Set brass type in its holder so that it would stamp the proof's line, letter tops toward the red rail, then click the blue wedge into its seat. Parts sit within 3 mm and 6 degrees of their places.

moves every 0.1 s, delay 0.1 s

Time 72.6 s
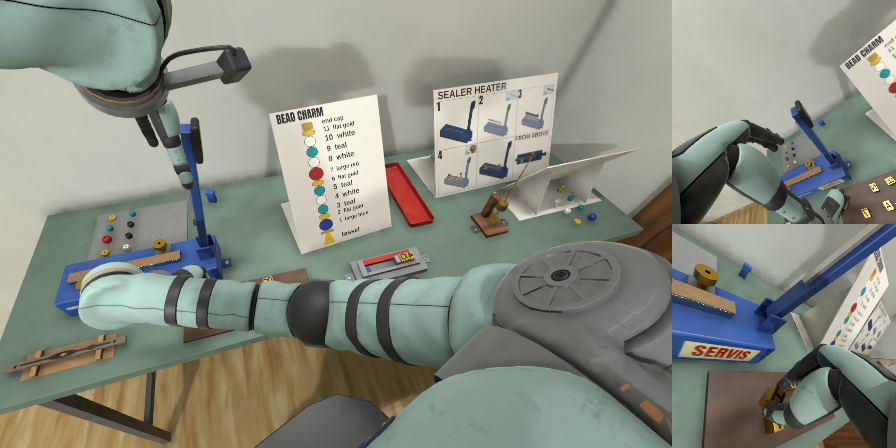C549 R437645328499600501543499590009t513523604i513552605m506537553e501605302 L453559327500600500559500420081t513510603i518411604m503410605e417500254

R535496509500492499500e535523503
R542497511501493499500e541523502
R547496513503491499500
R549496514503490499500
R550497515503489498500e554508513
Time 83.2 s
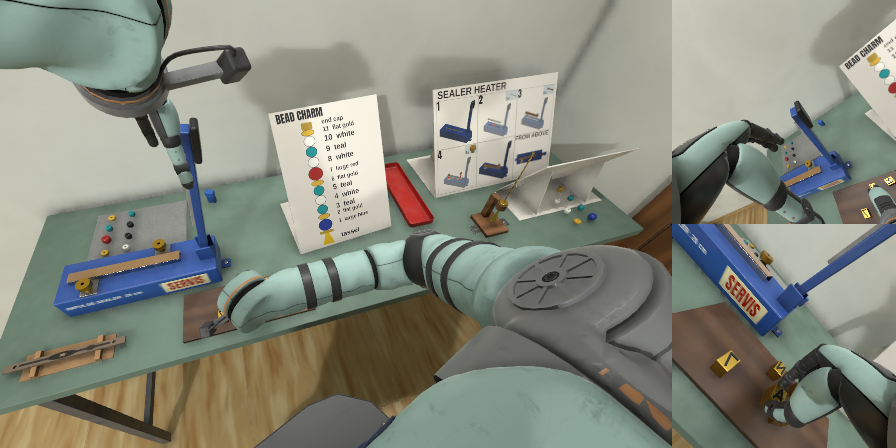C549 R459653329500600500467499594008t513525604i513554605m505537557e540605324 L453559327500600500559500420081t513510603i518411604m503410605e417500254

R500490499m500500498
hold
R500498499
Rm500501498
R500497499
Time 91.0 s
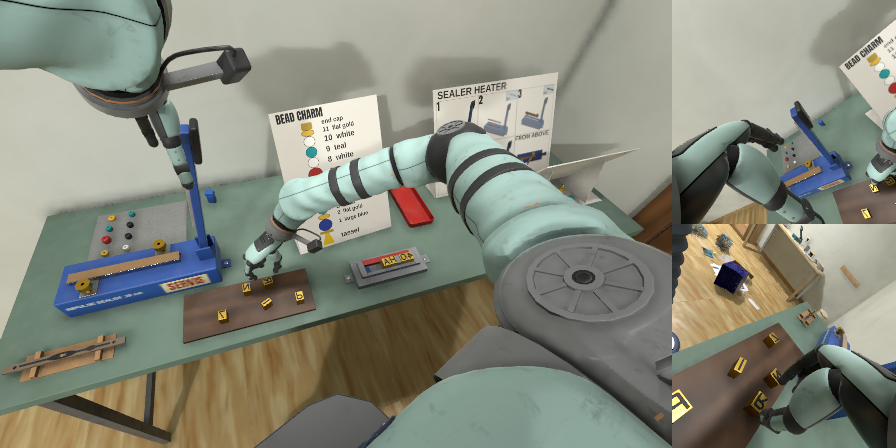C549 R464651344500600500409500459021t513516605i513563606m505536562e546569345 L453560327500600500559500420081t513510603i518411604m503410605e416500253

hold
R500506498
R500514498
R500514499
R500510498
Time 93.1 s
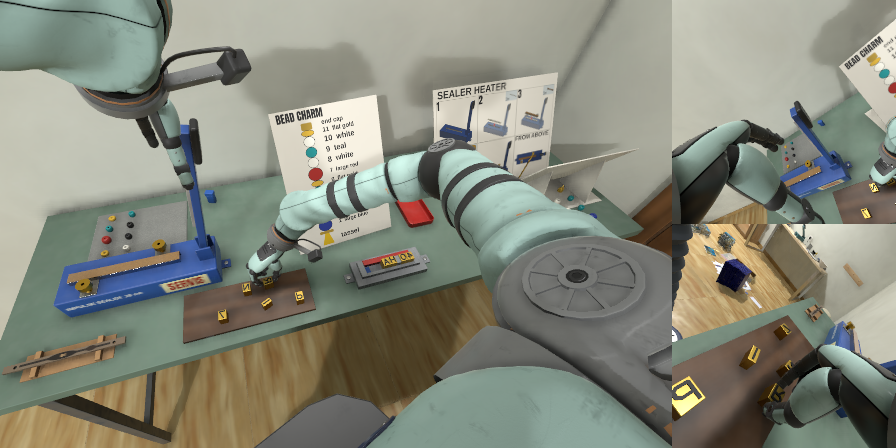C549 R464659344500600500409500458009t513523605i513554606m505536562e544575343 L453560327500600500559500420081t513510603i518411604m503410605e416500253

Rt500508497i501491496m500500497
R500496498t500511497i501490497
R500492498m500500497
R500487499t501510498
R500483498m500500497
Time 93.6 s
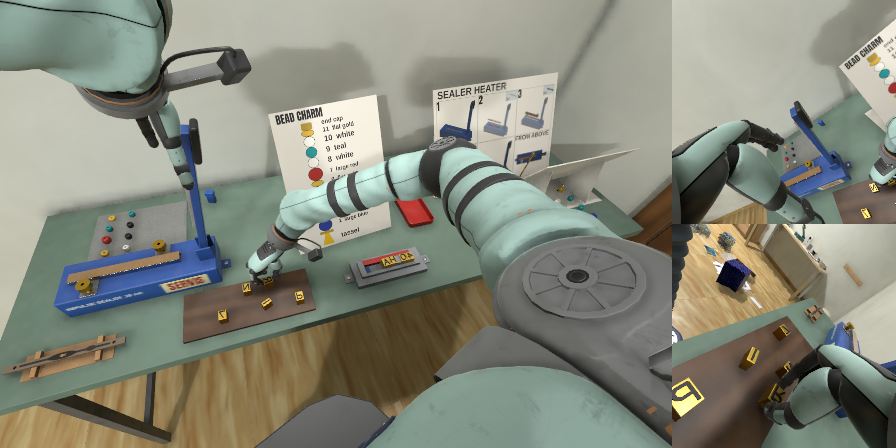C549 R464657344500600500409500458008t512524604i513553605m505537559e545573344 L453560327500600500559500420081t513510603i518411604m503410605e416500253

R500481498
R500483499
R500490498m500500497
hold
R500498499
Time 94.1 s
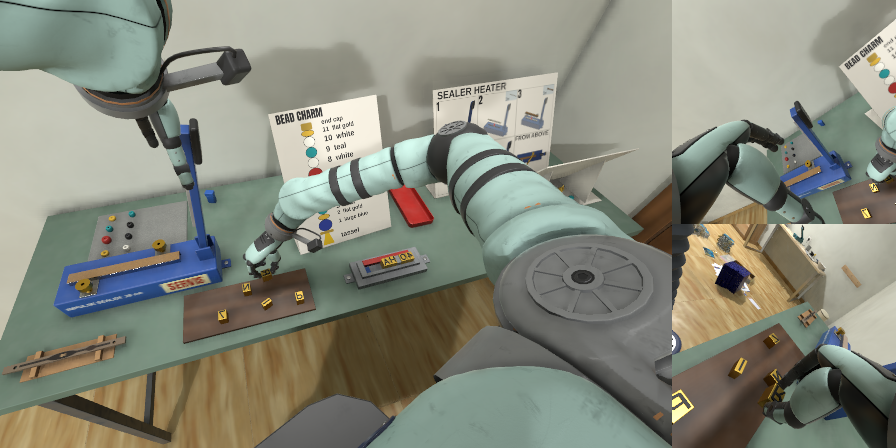C549 R464650344500600500409500458008t513524605i513553605m506537555e546569345 L453560327500600500559500420081t513510603i518411604m503410605e416500253

hold
R500497498m500501499
R502490499500498501500
R507483500500495501500
R518483502499489501500e514494501
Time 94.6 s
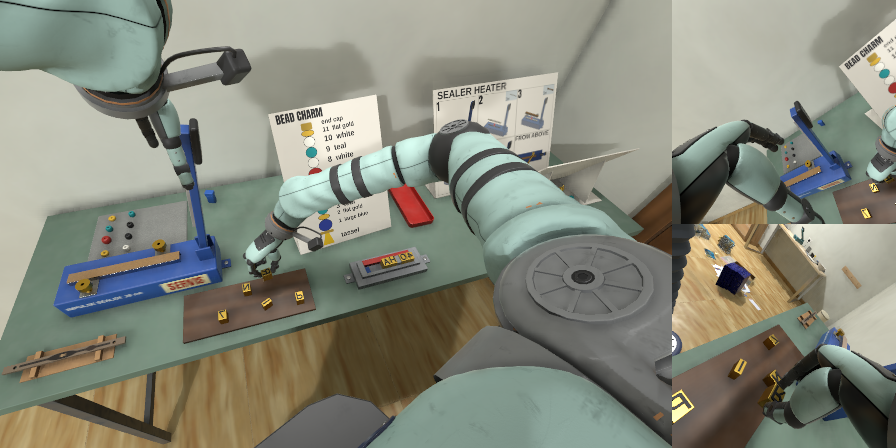C549 R465647344500600500410500456009t513524605i513553605m506538553e549568345 L453560327500600500559500420081t513510603i518411604m503410605e417500253

R529487504499482502500e518499499
R538492506498475502500e518504497
R544494508497471502500
R546496508496469502500
R547497508496469501500
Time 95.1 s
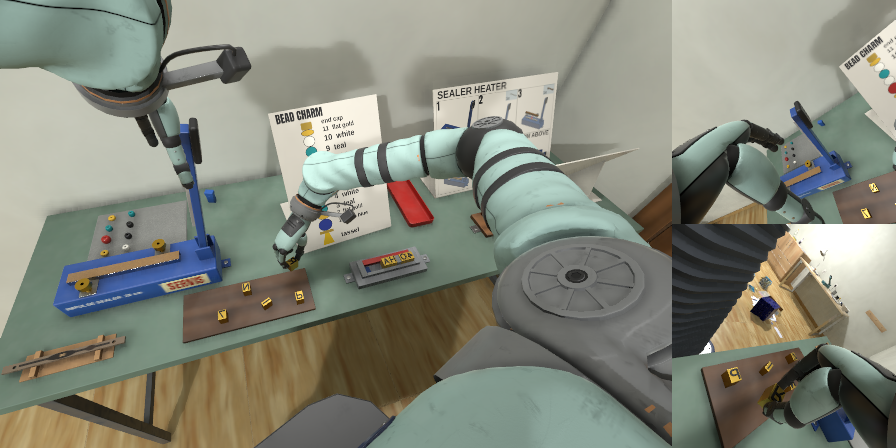C549 R484642348496600496437494423009t513524605i513553606m506538553e559568344 L453559327500600500559500420081t513510603i518411604m503410605e416500253

R547498508496469501500
R547499508496468500500
R546500508496468499500e494498502
R545501508496469499500
R541502507496472499500
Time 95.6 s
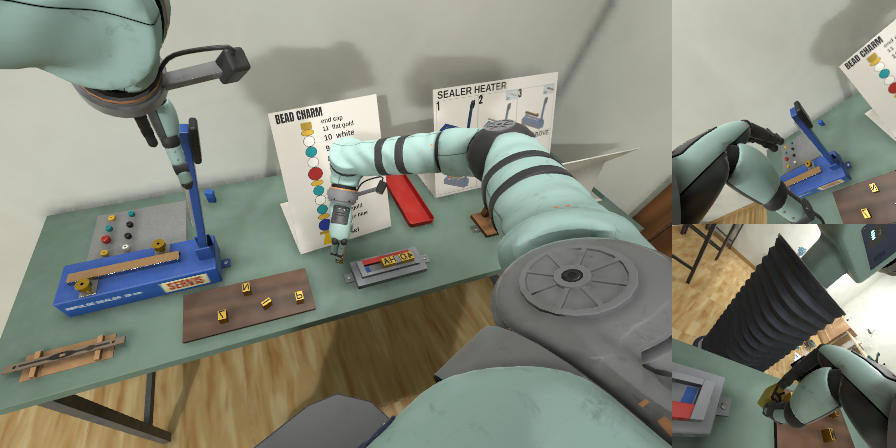C549 R510642353499599487491487401009t513524605i513553606m506538553e560567343 L453559327500600500559500420081t513510603i518411604m503410605e416500253

R536503506497475498500
R529506504498480498500
R523509502498485498500
R514511501499491499500
R505510500500496499500
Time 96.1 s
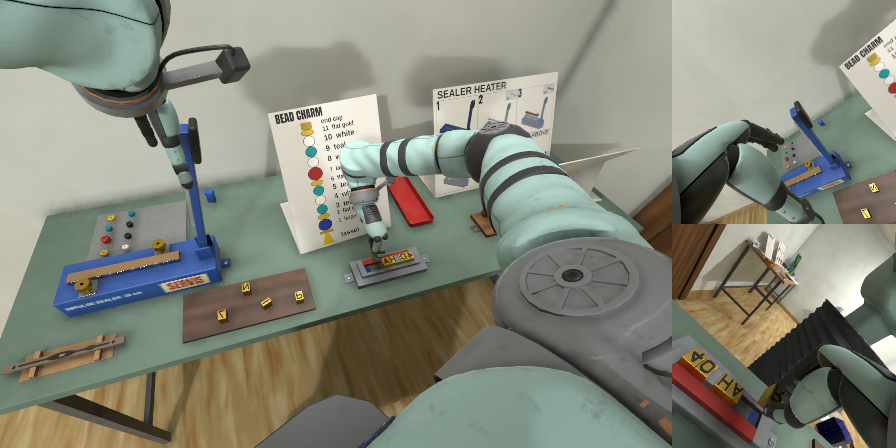C549 R527647356507598482528481406009t513524605i513553605m506538553e559570343 L453559327500600500559500420081t513510603i518411604m503410605e416500253

R501505499
hold
R500499498501500500500
hold
hold
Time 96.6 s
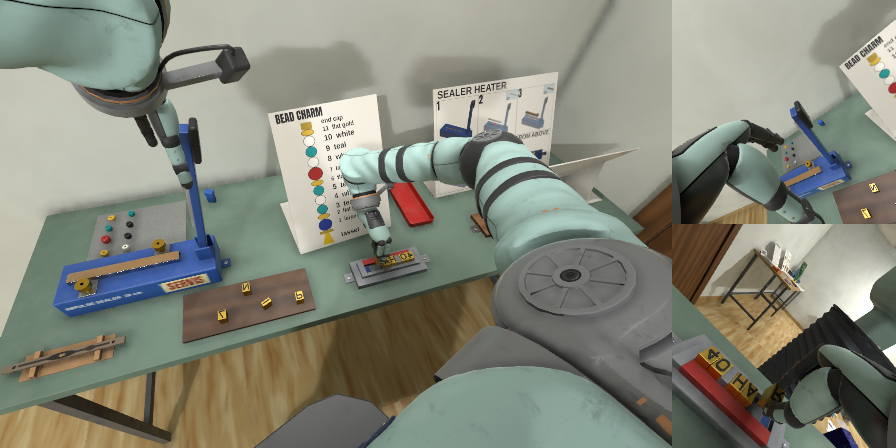C549 R528649356508598483530482406009t513524605i513553606m506538553e559571343 L453559327500600500559500420081t513510603i518411604m503410605e416500253

R501502499499499501500
R501506499499499502500
R500506499499499502500
R500505499
R499503499
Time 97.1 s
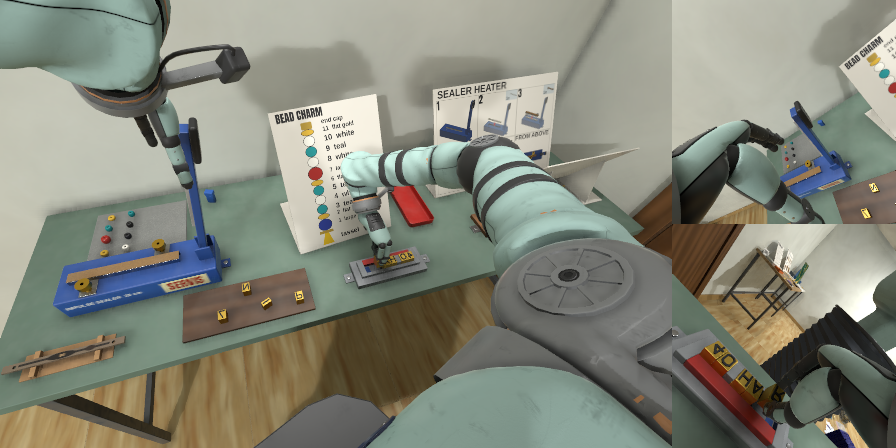C549 R528652356505598481532480407009t513524605i513553605m506538553e557574342 L453559327500600500559500420081t513510603i518411604m503410605e416500253

R499502500
R499500500501500500500
R499499500502500501500
R500500498506500502500
R501502496510500502500
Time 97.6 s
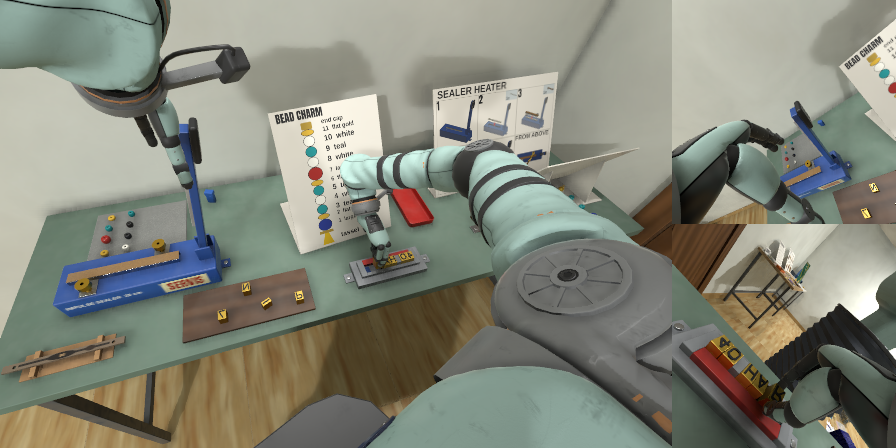C549 R528654357504599484532483407008t513525605i513554606m506538553e559574342 L453559327500600500559500420081t513510603i518411604m503410605e416500253

R502503496511500503500
R502502496511500504500
R502501497
R502499498502500501500
R502499499
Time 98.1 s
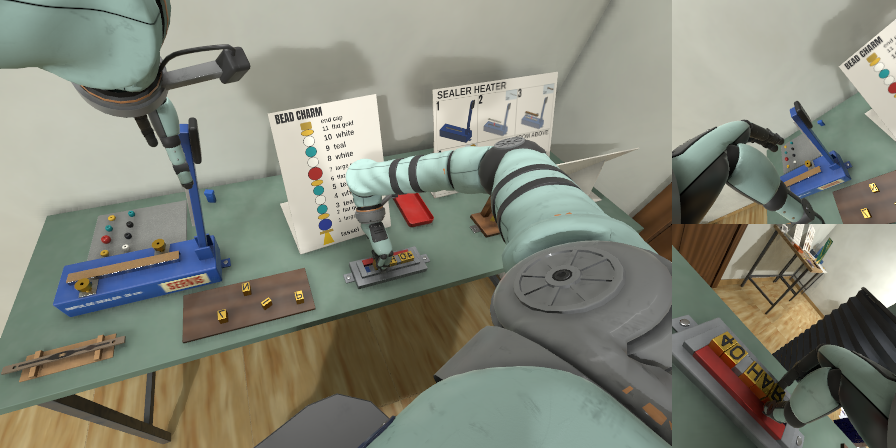C549 R529656356500600500532500405008t513525605i513553606m506538553e566573340 L453559327500600500559500420081t513510603i518411604m503410605e416500253

R501498499
hold
hold
Rt500507498i502492498
Rt500502499i501497499
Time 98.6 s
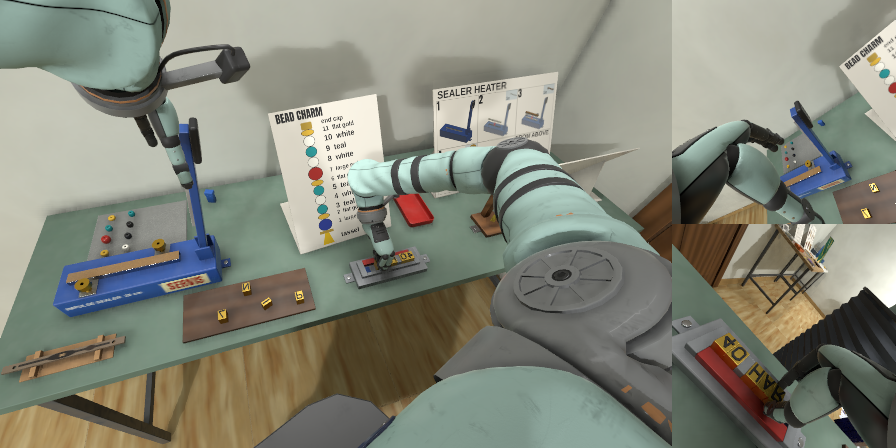C549 R529656356499600500532500405008t513525605i513553606m506538553e567573340 L453559327500600500559500420081t513510603i518411604m503410605e416500253

Rt500499500i500501500
Rt500499500i499501500
Rt500498500i499502500
R500496499t500498500i500502500
R499487498500501500500t500495500i500506500m500500501
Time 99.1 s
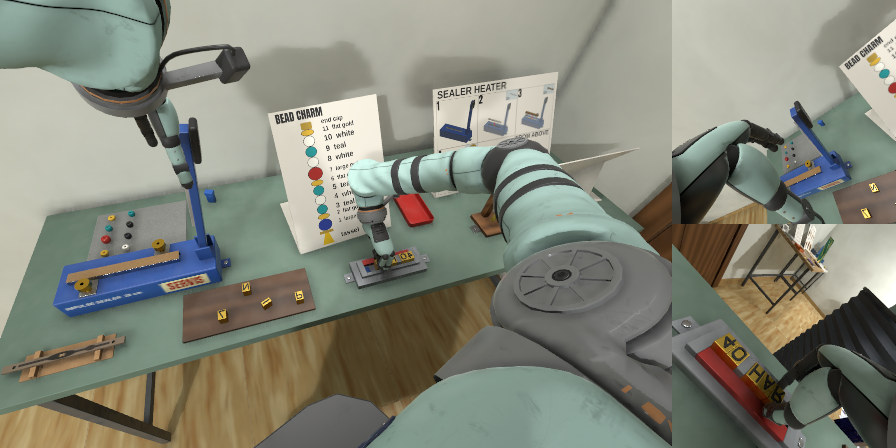C549 R529656356499600500532500405012t513522605i512556606m506538553e567572340 L453559327500600500559500420081t513510603i518411604m503410605e416500253

R497479497500502500500t500493500i500507500m500499504e503485503
R488475494500507500500t500495500m500500505
R475474489500513500500m500500505
R464480484500519500500m500500505
R456488481499523500500
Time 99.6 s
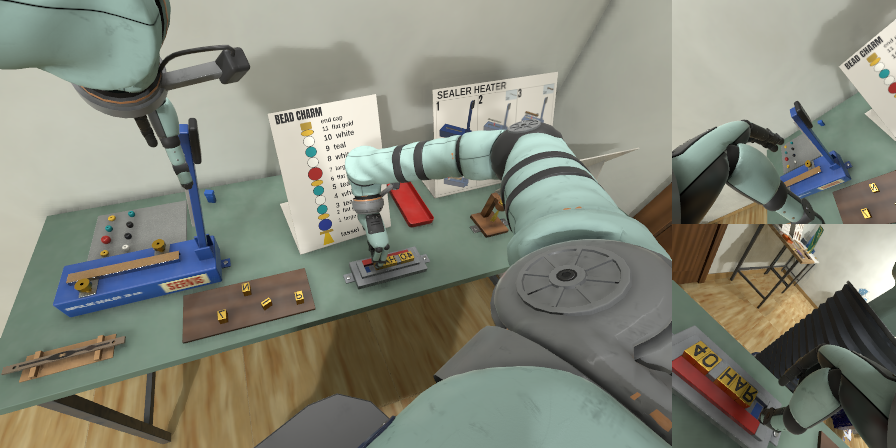C549 R521645353500600501518501402021t512516605i512563606m506537559e567565342 L452559327500600500559500420081t513510603i518411604m503410605e416500253

R451492480499526500500m500499503
R450494480500527500500
R450497479500526501500
R450498479500527501500e485506502
R451499479500527501500e482505503
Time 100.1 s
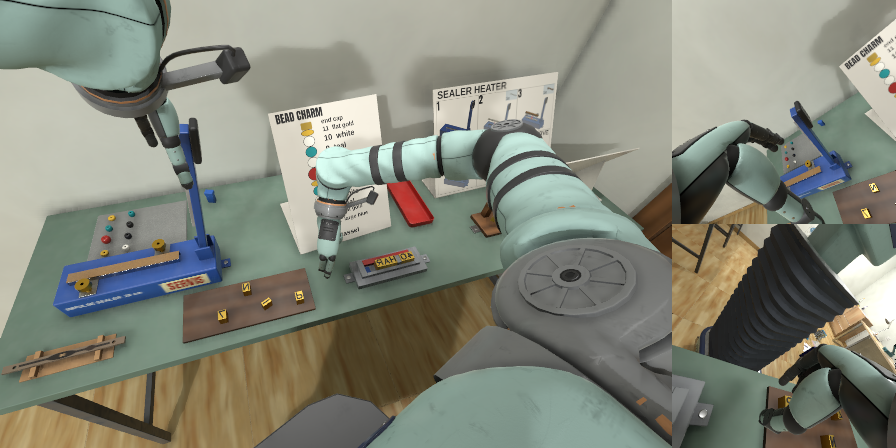C549 R495642342501600500469501405021t512516605i512563606m506536562e560568343 L453559327500600500559500420081t513510603i518411604m503410605e416500253

R451500479500526501500
R455502481500524501500
R460504483500521501500
R468509486500517501500
R477512490501513501500
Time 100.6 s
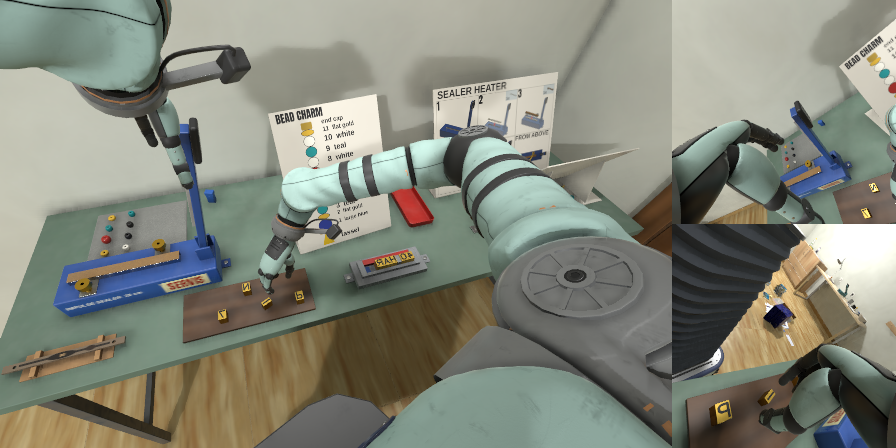C549 R471644332501600500431500428021t512516605i512563606m506536562e550572344 L453559327500600500559500420081t513510603i518411604m503410605e416500253

R487514494501508501500
R495513497
R498507498
hold
hold
